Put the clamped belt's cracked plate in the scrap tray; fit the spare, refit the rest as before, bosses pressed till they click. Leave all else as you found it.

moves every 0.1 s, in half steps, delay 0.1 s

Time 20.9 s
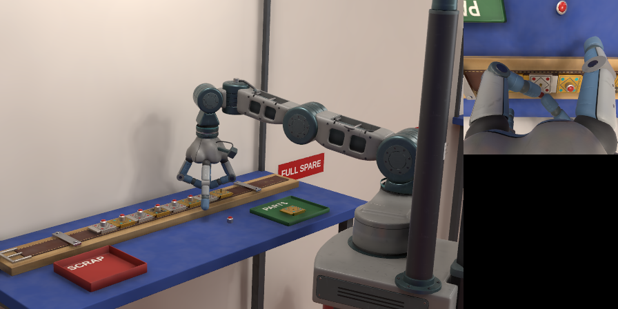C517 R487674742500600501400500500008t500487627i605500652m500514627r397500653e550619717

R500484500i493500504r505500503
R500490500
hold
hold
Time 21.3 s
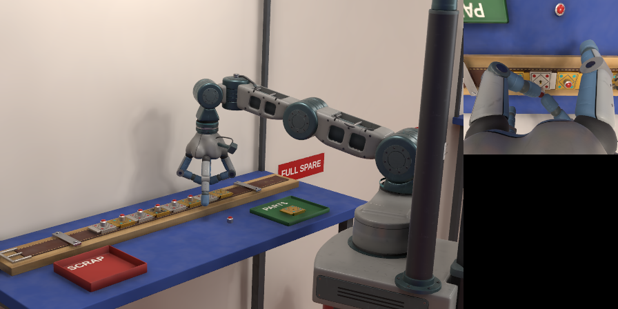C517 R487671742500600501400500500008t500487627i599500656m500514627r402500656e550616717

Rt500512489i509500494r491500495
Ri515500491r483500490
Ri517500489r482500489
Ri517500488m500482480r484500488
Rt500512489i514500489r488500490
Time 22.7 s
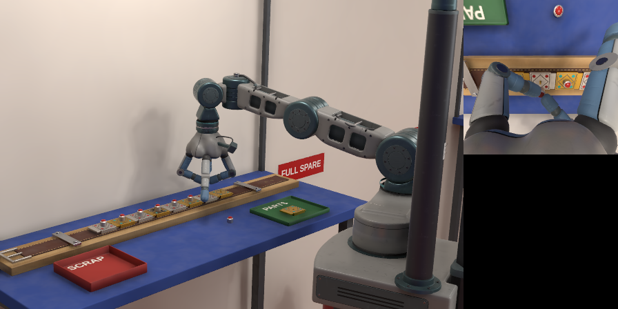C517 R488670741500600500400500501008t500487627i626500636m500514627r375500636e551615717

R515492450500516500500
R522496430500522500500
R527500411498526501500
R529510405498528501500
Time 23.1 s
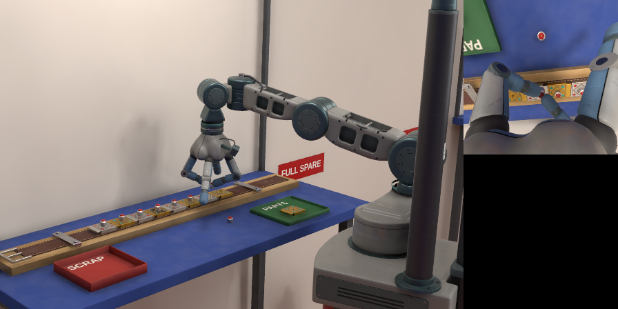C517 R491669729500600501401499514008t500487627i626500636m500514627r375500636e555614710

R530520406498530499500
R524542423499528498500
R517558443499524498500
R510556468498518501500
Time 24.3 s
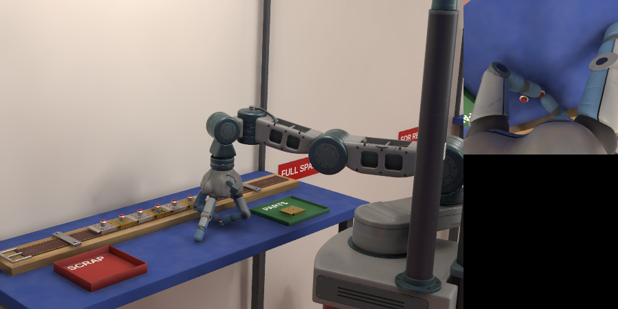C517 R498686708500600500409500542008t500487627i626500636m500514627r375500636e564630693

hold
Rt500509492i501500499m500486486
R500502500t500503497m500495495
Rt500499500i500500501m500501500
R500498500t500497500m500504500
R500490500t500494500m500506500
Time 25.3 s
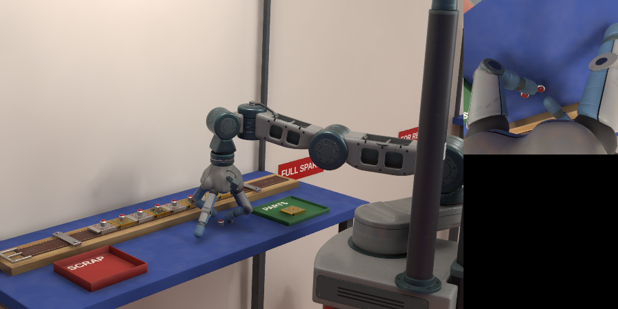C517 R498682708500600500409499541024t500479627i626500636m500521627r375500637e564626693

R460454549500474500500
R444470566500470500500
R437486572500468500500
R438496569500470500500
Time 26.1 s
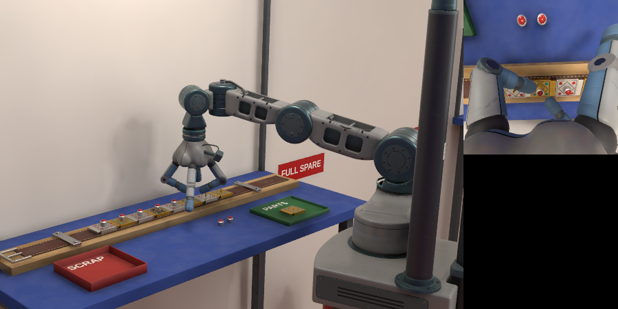C517 R479674730500600499400500503026t500477627i624500638m500523627r376500638e544617712

R497524505
R500520500
R502512499
R500508500
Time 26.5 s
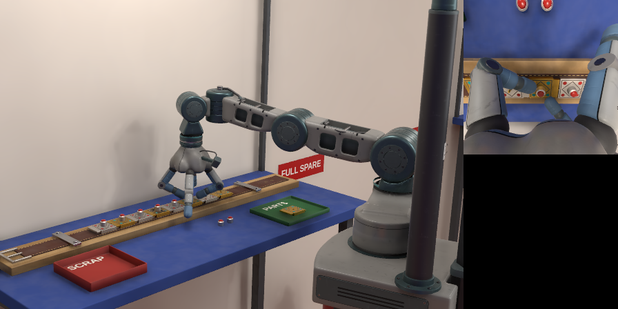C517 R477678732500600500400500500026t500477627i624500638m500523627r376500638e543622713

R500502500500498500500
hold
hold
Rt500505500m500495500
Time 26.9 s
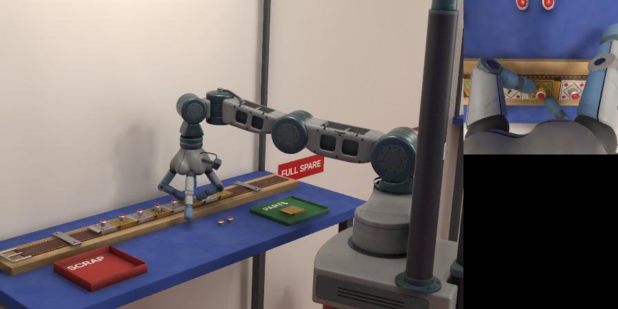C517 R478679732500600500400500499026t500477627i624500638m500523627r376500638e543623713

hold
Rt500505500
Rt500505500m500495500
Rt500505500m500495500
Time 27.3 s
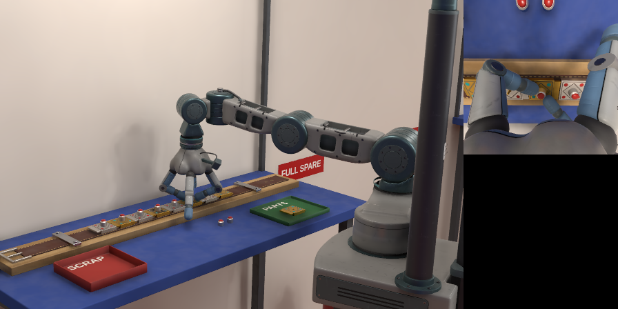C517 R478679732500600500400500500016t500483627i624500638m500518627r376500638e543623713

Rt500505500m500495500
Rt500502498i499500501m500497497r500500501
Rt500506493i497500503m500490489r502500502
Rt500510488i494500506m500483481r506500505
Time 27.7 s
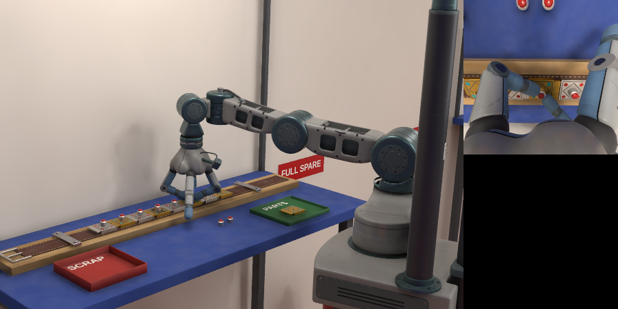C517 R478679732500600500400500500011t500486628i624500638m500516628r376500638e543623713

Rt500510489i493500506m500483482r507500506
Rt500510490i492500506m500483484r507500505
R500496500i493500506r507500505
R500490500i493500505r507500505
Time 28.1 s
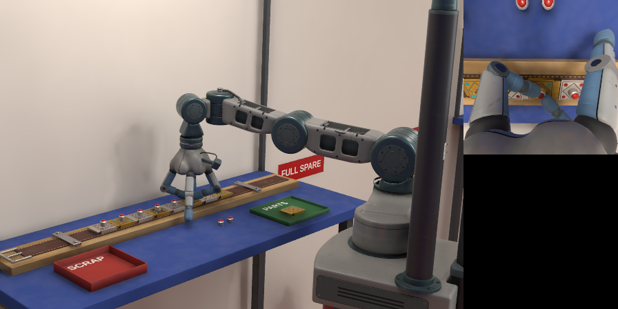C517 R477679732500600500400500500008t500487626i615500645m500514625r384500644e543623713

R500486500t500511490i493500505r507500505
R500484500m500483482r507500505
R502480499t500512489i495500503m500483481r507500504
R502478499t500513488m500482480r507500504
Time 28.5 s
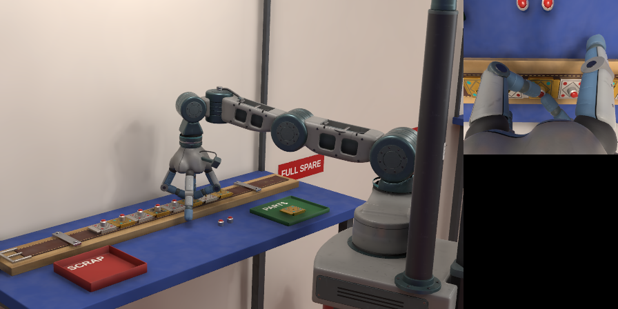C517 R477678732500600500400500499008t500487627i608500651m500513627r392500650e543622713

R500488500i497500502r508500504
R498490501i497500502
R500488500r505500503
R502484499i499500500m500482479r504500502
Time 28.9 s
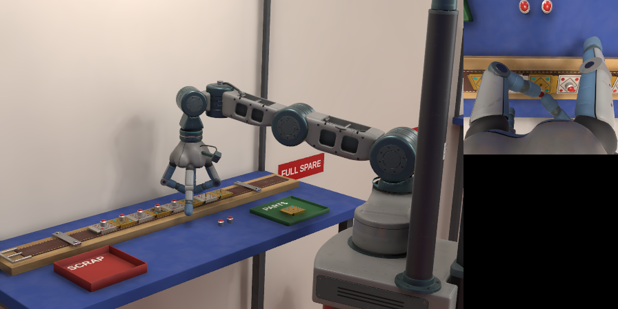C517 R477674732500600500400500499008t500487627i604500653m500514628r400500654e543619713

R500484500
R500486500
Ri497500501
Ri496500502
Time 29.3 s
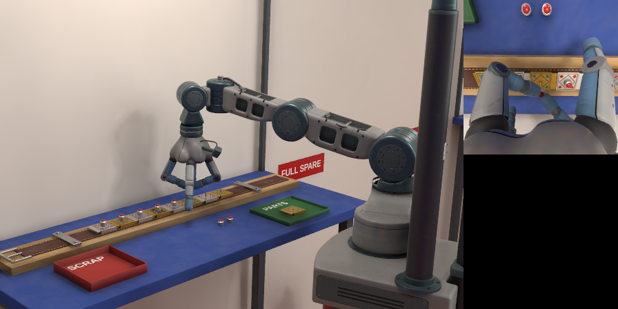C517 R478671732500600500400500500008t500487627i604500653m500514628r403500656e543615713

R499500498i495500502
hold
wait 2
Rt500512489i516500491r484500491
Ri518500489r482500489
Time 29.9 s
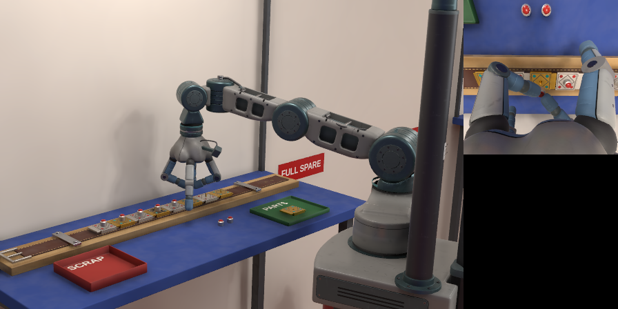C517 R477671732500600500400500500008t500487627i598500655m500514628r403500656e543615713

Ri518500489r482500489
Ri514500489r484500487
Ri512500490r487500489
Ri507500493
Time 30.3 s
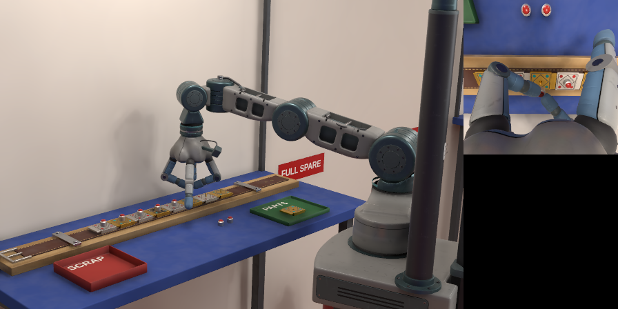C517 R477671732500600500400500500008t500487627i619500643m500514628r383500643e543615713

Ri505500495
Ri502500498
hold
hold
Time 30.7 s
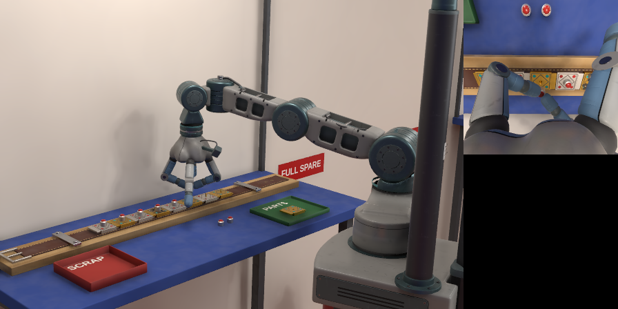C517 R477671732500600500400500500008t500487627i627500636m500514628r375500637e543615713

R503494495500504500500
R506490486500508500500
R515488471500510500500
R521492457500514500500
R530496438500520500500
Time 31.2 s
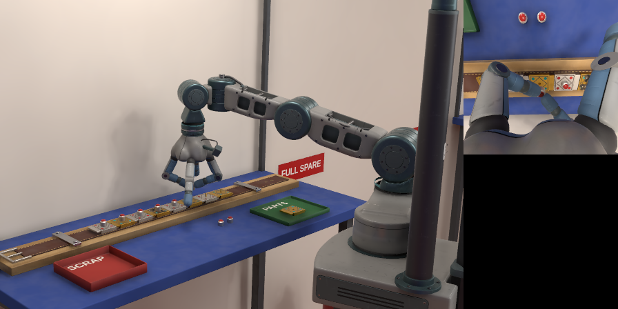C517 R479670729500600500400500504008t500487627i627500636m500514628r375500636e545614711

R538502421500526500500
R542510413498530501500
R540522414498530501500
R533542431498528499500
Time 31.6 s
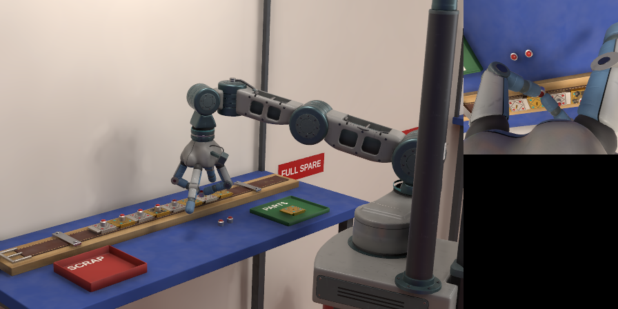C517 R486670713499600501402499522008t500487627i627500636m500514628r375500636e554615700

R524558452499524498500
R512556476499518498500
R505544488498514501500
R501530498
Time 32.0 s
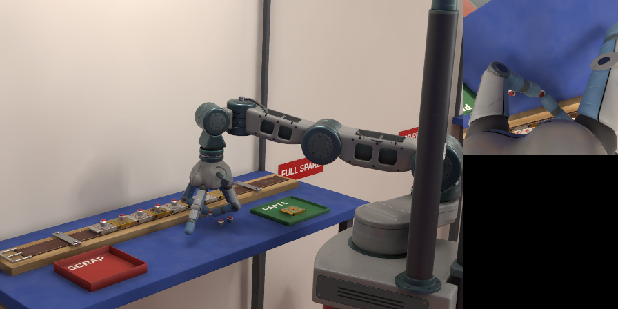C517 R492680702500600501408500539008t500487627i627500636m500513628r375500636e559625691

R502522499
R500516500
R500510500
hold
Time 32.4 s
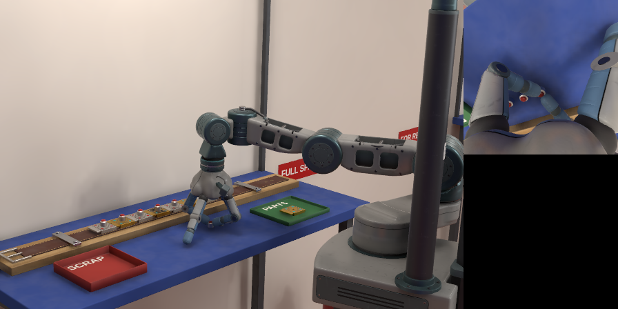C517 R492685702499600500409499542008t500487627i627500636m500513628r375500636e560629691

R500502500
hold
hold
Rt500509492m500486485
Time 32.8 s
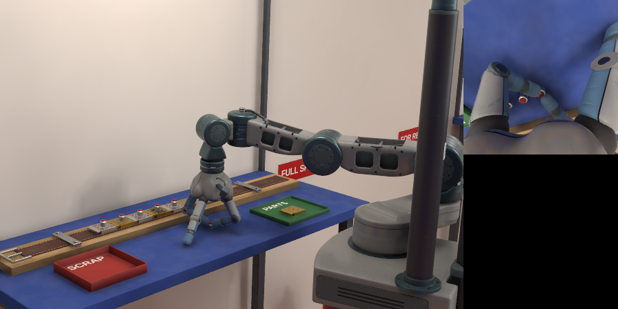C517 R492686702499600500409499542008t500487627i627500636m500514628r375500636e560630691

R500502500t500503497m500495495r499500500
Rt500499500m500501500r501500500
R500498500t500497500m500504500r501500500
R500488500t500494500m500506500r499500499
R498478501t500491500i499500501m500508500r499500500
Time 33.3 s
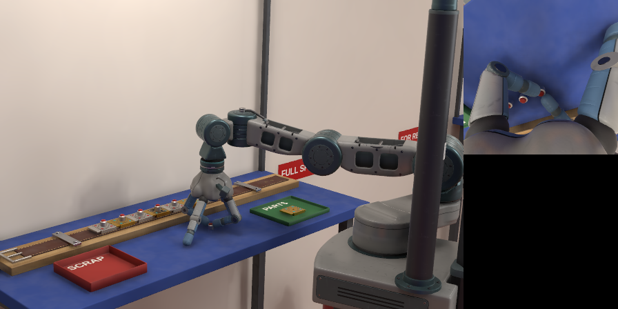C517 R492686702500600500409499542011t500485627i627500636m500515627r377500638e559630691

R497466503500494500500t500494500i498500502r499500500
R492458508500486500500
R473452522500478500500
R451454541500474500500i499500501
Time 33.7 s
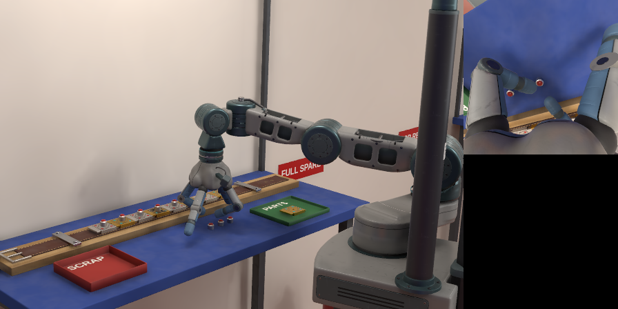C517 R490678703499600500407499536025t500478627i625500637m500522627r375500637e559624692

R433468556499470498500
R425486560500468500500
R427498558502470499500
R436504553502472501500
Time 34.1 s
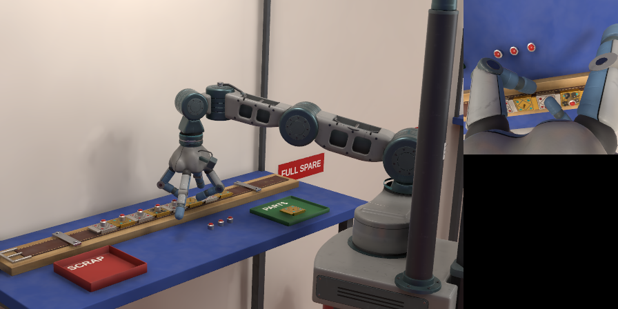C517 R476673714500600499401500514025t500478627i624500638m500522627r375500638e546616702

R453512538502478501500
R472518525501486502500
R489524511
R497524505
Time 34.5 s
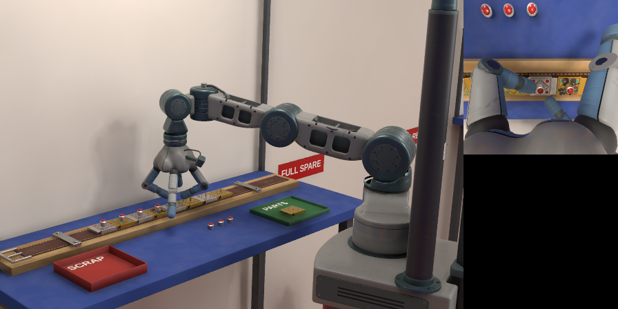C517 R468675721500600499400500500025t500478627i624500638m500522627r375500638e535618708

R501520502502500501500
R500514500
hold
hold
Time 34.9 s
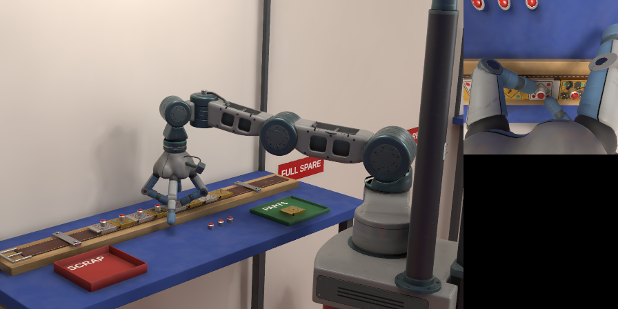C517 R468679722500600500400500500025t500478627i624500638m500522627r375500638e535623709

hold
Rt500505500m500495500
hold
Rt500505500m500495500
Rt500505500m500495500
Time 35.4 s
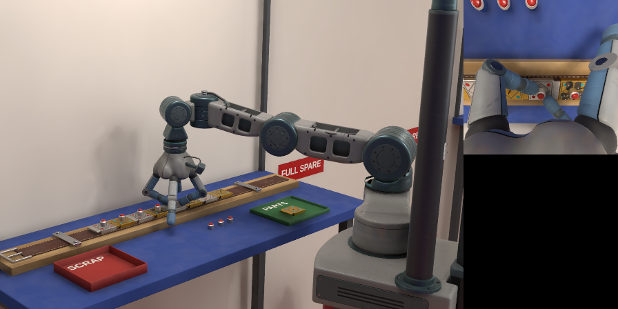C517 R468679722500600501400500500017t500482627i624500638m500518627r375500638e535624709

Rt500505500m500495500
Rt500503500m500500499
Rt500504495i497500502m500493493r502500502
Rt500508490i494500505m500486485r505500505
Rt500511487i493500506m500481480r507500506
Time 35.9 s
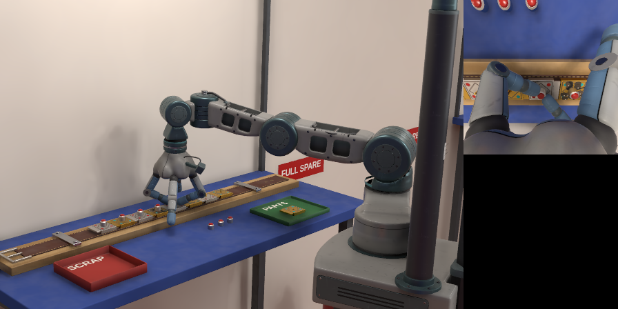C517 R468679722500600501400500500011t500486628i624500638m500516627r376500638e535624709

Rt500510490i493500505m500483483r507500506
R500498500t500510491i493500505m500483484r507500505
R500492500i493500505r507500505
R500488500i493500505r507500505
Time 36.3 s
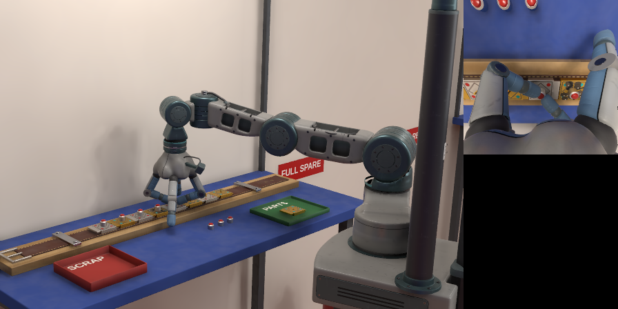C517 R468679722500600500400500500008t500487625i615500645m500514626r384500645e535624709

R500486500t500511489i493500505m500483482r507500505
R502482499t500512488i493500504m500482481r507500505
R502478499i493500504r507500504
R502480499t500513488i492500504m500482480r504500502
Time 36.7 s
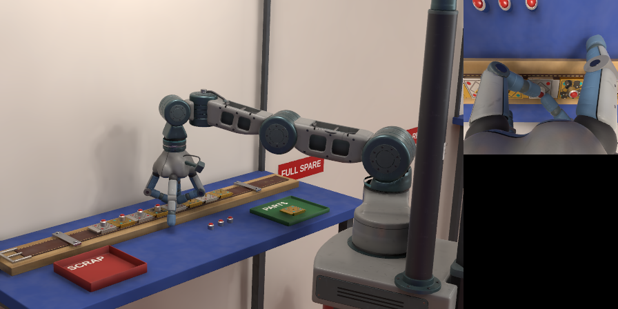C517 R467678722500600500400500500008t500487627i607500651m500513627r392500651e535622708

R500490500
R498490501i495500503r503500502
R500486500r504500502
R500484500
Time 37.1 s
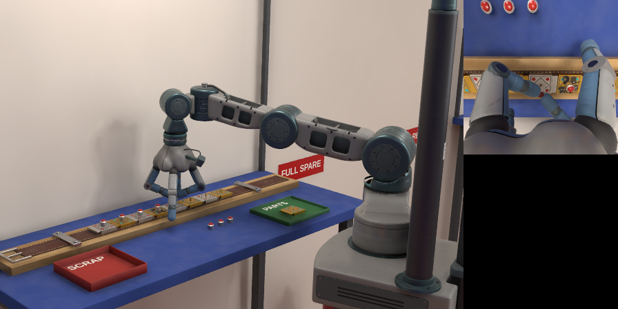C517 R468674722500600501400500500008t500487627i599500655m500513628r397500653e535619708

R500484500
R502490499
R500494500i499500500r502500501
hold
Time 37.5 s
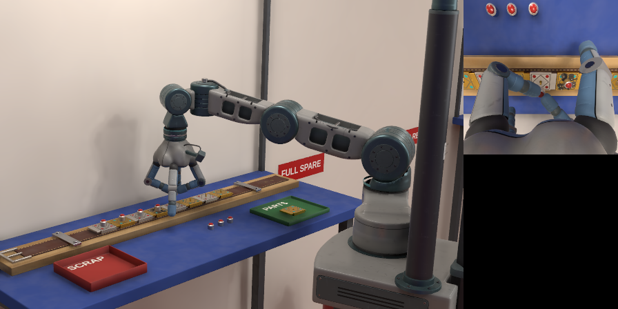C517 R468671722499600501400499500008t500487627i598500656m500513628r400500655e535616708

R500500500
hold
Rt500512489i516500491m500482479r487500492
Ri518500489r483500490
Ri518500489r483500489
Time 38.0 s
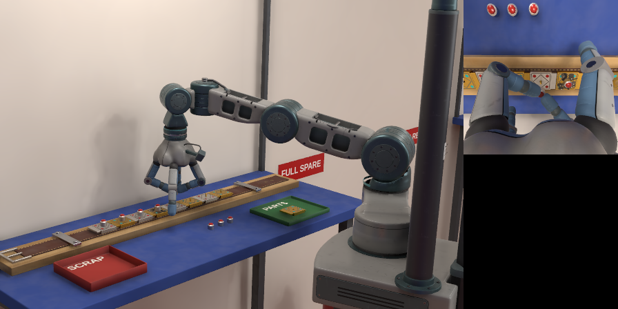C517 R468671722500600501400500500008t500487627i600500655m500513628r399500655e535615708

Ri516500488r487500490
Ri513500489r491500492
Rr490500491
hold
